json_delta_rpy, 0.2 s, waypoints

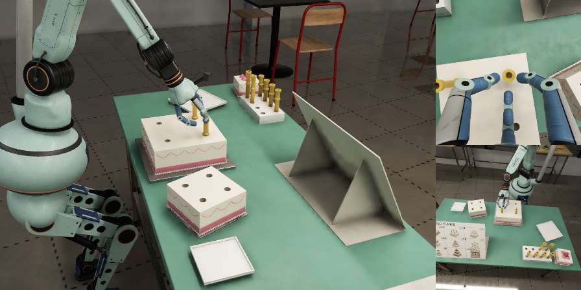R 362 -298 164, 47 -15 -87, -68 -69 -25, 34, tips 0 -25 146, 22 13 146, -21 12 146. Base. Camera -190 -1422 779, 42 76 -50, 88 -47 1

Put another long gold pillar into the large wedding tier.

{"arm": {"position": {"x": -2.6, "y": 8.6, "z": 27.1}, "rotation": {"roll": 0.2, "pitch": -0.1, "yaw": 1.5}, "thumb": {"thumb_x": 0.0, "thumb_y": -0.8, "thumb_z": 0.3}, "index": {"index_x": 0.1, "index_y": 0.6, "index_z": 0.0}, "middle": {"middle_x": 0.0, "middle_y": 0.1, "middle_z": -0.1}}}
